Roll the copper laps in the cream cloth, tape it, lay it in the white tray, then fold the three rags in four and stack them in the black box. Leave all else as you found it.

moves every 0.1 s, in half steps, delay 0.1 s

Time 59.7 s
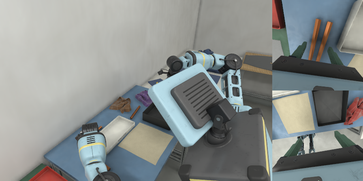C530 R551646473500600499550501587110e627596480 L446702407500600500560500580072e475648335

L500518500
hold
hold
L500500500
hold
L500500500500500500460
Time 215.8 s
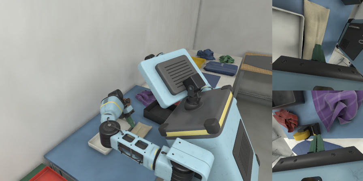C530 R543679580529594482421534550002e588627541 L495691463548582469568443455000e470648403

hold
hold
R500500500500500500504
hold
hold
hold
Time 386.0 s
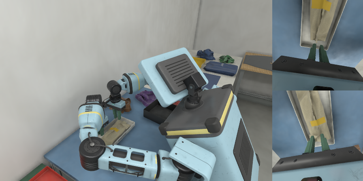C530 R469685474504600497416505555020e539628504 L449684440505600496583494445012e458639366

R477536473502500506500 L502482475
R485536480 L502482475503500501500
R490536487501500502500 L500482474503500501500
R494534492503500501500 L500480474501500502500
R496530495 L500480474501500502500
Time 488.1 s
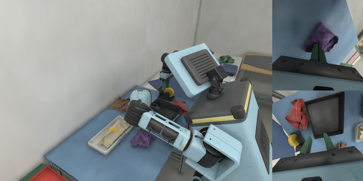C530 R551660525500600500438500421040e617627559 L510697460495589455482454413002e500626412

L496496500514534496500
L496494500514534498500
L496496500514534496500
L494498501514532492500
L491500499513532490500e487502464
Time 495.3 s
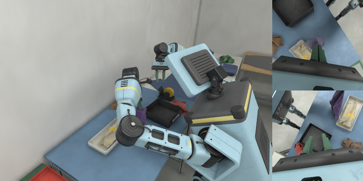C530 R538638508497585448400494495030e610619554 L506650457524597506512504401002e493623381

R480486474481522502500 L500470504501470493500e506482489
R479486472482522503500 L500470504502468495500
R479486472482522503500 L499470503504468494500
R480486474482522503500 L499470503503468492500
R478486475480522504500 L497468503501468493500
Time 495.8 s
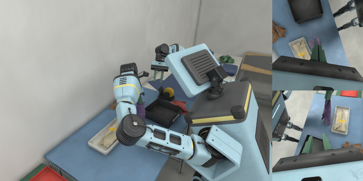C530 R532634500483575436402492517030e611622555 L505642458527595517541504409002e494619378

R478486475479522502500 L498468505502468495500
R481484476481522502500 L498470505504468494500
R480484474482522503500 L497470503503470492500e507482486
R478486475482520503500 L497470503503470492500
R479486476480520504500 L498470505504468494500
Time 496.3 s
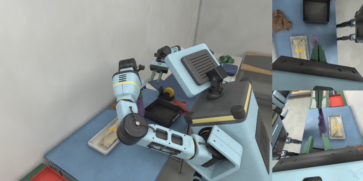C530 R527630493467562429408495538030e613624557 L505633459526593527566503425002e495616375

R480486478482520503500 L497472503502470495500
R482488479484520503500 L497474503502472495500
R487490484487516501500e509494501 L499478503502478495500
R491494489492510501500e506492499 L498486501501486497500
R496496495496504502500
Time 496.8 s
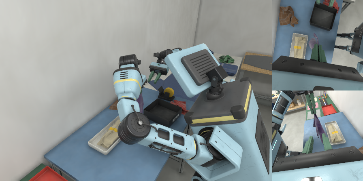C530 R522627487454551428416500554030e615624558 L504626460523591535583500444002e497613372

hold
hold
hold
hold
hold
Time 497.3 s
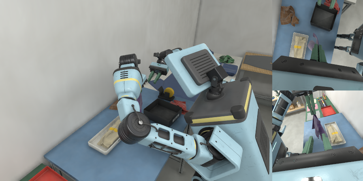C530 R522627487453550428416500555030e615624558 L504626460523591535584500445002e497612372

hold
hold
hold
hold
hold
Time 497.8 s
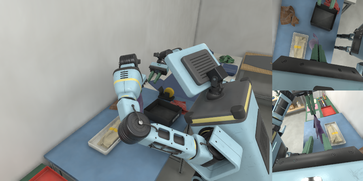C530 R522627487453550428416500555030e615624558 L504626460523591535584500445002e497612372

hold
hold
hold
hold
hold
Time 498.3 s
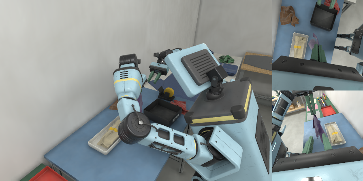C530 R522627487453550428416500555030e615624558 L504626460523591535584500445002e497612372

hold
hold
hold
hold
hold
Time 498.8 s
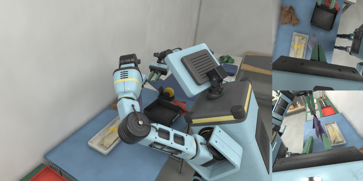C530 R522627487453550428416500555030e615624558 L504626460523591535584500445002e497612372

hold
hold
hold
hold
hold
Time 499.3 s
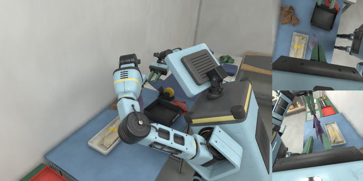C530 R522627487453550428416500555030e615624558 L504626460523591535584500445002e497612372

hold
R493500494498496501497
R484500489498490501500
R475502482498480501500
R466502476498474501500
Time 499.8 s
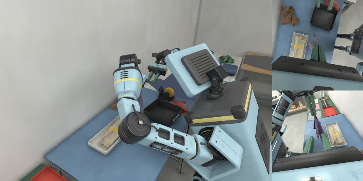C530 R520627486457549425413500550027e612625557 L504626460523591535584500445002e497612372

R459502472498470501500
R459500472498468501500e415526458
R459502472498468501500e413530450
R461504475498472501500e421530447
R472500481498480501500
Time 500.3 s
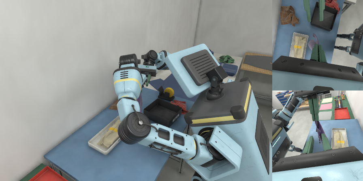C530 R509628478480548414403500523027e591631547 L504626460523591535584500445002e497612372

R484500487498488501500
R493502494498494501500
R497500499
hold
hold
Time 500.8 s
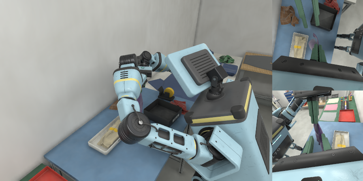C530 R506628475488546412401500514027e582633540 L504626460523591535584500445002e497612372

hold
hold
hold
hold
hold
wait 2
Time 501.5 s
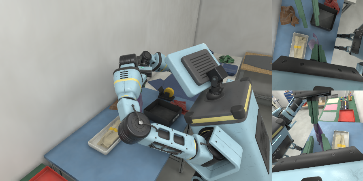C530 R506628475487547412401500514027e582633540 L504626460523591535584500445002e497612372

hold
hold
R498502494
R497506488
R497510482e489516496
R497510477e488516492
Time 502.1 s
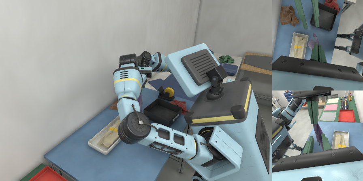C530 R506628474487546412401500514027e582634539 L504626460523591535584500445002e497612372

R496512476e491510493
R497510477e491508493
R497508482
R496506486
hold
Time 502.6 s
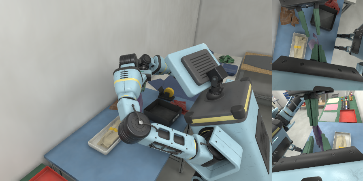C530 R505631468487547412401500514027e580637538 L504626460523591535584501445002e497612372

R499502498
hold
hold
hold
R500500500500500500493
hold
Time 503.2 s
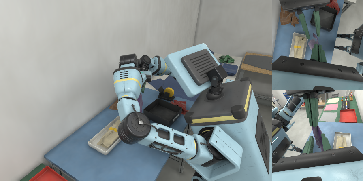C530 R504631467487547412401500514027e579637537 L504626460523591535584500445002e497612372

R500500500500500500493
R500500500500500500493
hold
R500500500500500500495
hold
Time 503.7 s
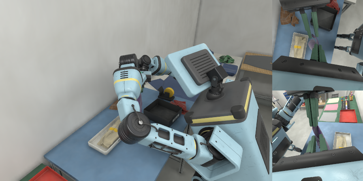C530 R504631467487547412401500514013e579637537 L504626460523591535584500445002e497612372

R500500500500500500497
hold
hold
hold
R500500500500500500497
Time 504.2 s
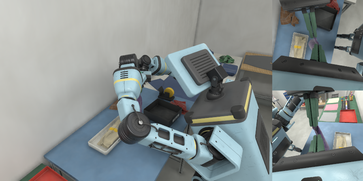C530 R504631467487547412401500514002e579637537 L504626460523591535584500445002e497612372

hold
hold
R500500500500500500504
hold
hold
